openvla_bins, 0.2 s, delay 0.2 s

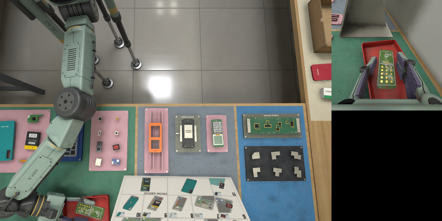R -295 376 700, 78 39 49, -26 92 -31, 51. Base. Camera 775, 0 -14 -99

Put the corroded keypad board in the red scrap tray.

128 125 113 128 128 128 108 128 128 128
